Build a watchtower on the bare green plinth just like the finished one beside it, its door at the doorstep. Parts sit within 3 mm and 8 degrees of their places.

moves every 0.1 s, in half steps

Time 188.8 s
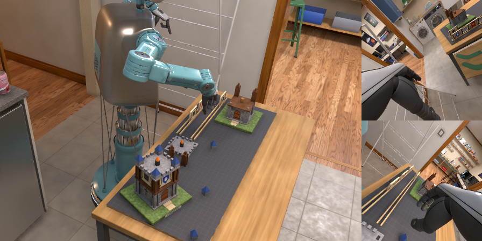C535 R546721578500600500552499586032t515524624i524570626m506570625e475649532 L488710774500600500400500508064t515508624i515400626m506457574e407703772

R442552392498492499500
R442554392500492500500
R443556390499492502500
R443554390497492501500
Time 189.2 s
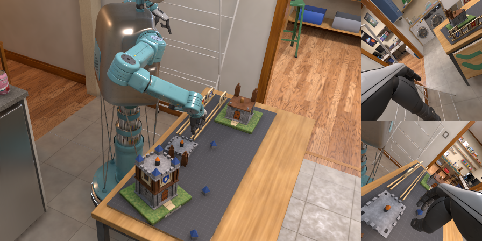C535 R534733555501600501547499588032t515524624i524570626m506570625e462654534 L488710774500600500400500508064t515508624i515400626m506457574e407703772

R449548400497494501500
R455542415497494501500
R471528445
R485514471
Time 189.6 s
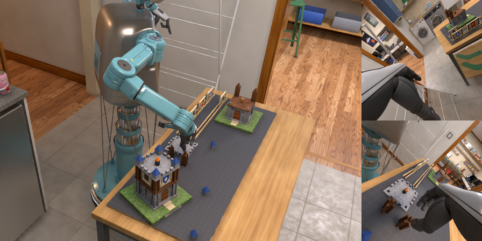C535 R525740540501600500544499590032t515524624i524570626m506570625e458659534 L488710773500600500400500508064t515508624i515400626m506457574e407703772

R494504489
R500502496
hold
hold
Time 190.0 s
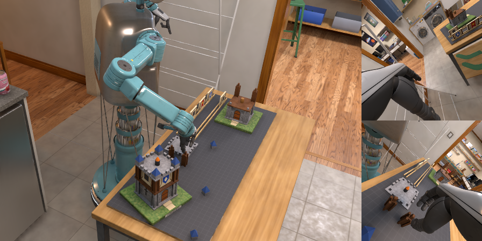C535 R525741539500600500544500590032t515524624i524570626m506570625e458659534 L488710774500600500400500508064t515508624i515400626m506457574e407703772

R499512502500498500500
R497528501
R500544500
R500552500
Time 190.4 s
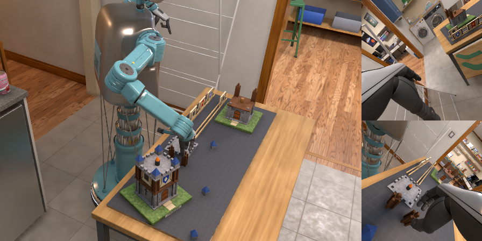C535 R525747539500600500543500590032t515524624i524570626m506570625e460662534 L488710774500600500400500508064t515508624i515400626m506457574e407703772

R500540500
R500520500
R500506500
R500502500
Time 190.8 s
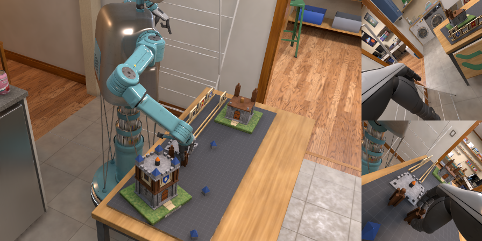C535 R525752539500600500543500590032t515524624i524570626m506570625e461665533 L488710774500600500400500508064t515508624i515400626m506457574e407703772

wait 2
Rt500503500i500496500m500498500
Rt500505500i500494500m500495500
Ri500494500
Rt500504500i500494500m500495500
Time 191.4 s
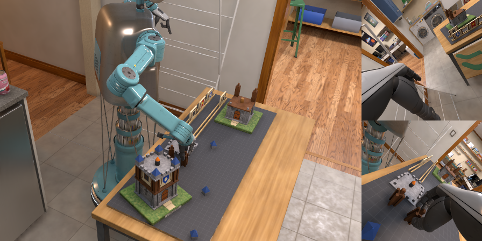C535 R525752539500600500543500590023t515528624i524565626m506566625e461665533 L488710774500600500400500508064t515508624i515400626m506457574e407703772

Rt500504500i500494500m500495500
Rt500504500i500494500m500495500
Rt500499500i500499499m500495500
Rt500503499i499497499m500499499
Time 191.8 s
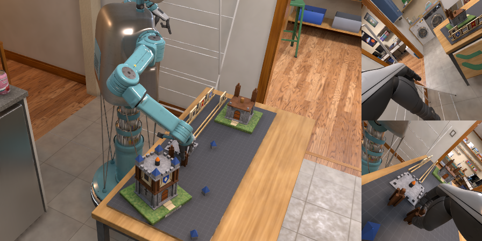C535 R525752539500600500543500590018t515528625i524561626m506562626e461665533 L488710774500600500400500508064t515508624i515400626m506457574e407703772

Rt501509497i499495498m500498498
Rt501515496i499493498m500497498
Rm500496498
R503496503i498493498m500495498
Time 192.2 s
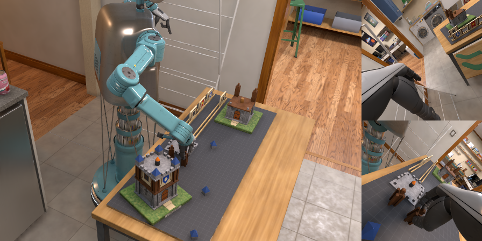C535 R525752539500600500543500590016t515530624i524561626m506562625e461665533 L488710774500600500400500508064t515508624i515400626m506457574e407703772

R508488512502500501500t502512497
R520476533
R534464555i499492498
R548458577
